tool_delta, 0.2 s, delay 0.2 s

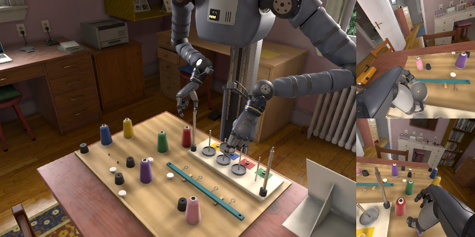R 41 600 1032, 12 91 -40, -96 0 -28, 28, tips 15 17 124, 15 76 126, 7 44 74, -10 40 66, -21 39 59. L 170 573 754, -32 94 12, 34 0 94, 36, tips 15 -11 124, 15 -79 125, 6 -45 63, -10 -42 56, -22 -42 51. Base. Camera 746, 0 52 85, 100 1 0

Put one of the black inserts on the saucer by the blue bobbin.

R465596484498503505501t500501500i500500500r500500500l500499500 L424514445502500495485t501484498i501515498m500500500r500500500l501500500 B500500500
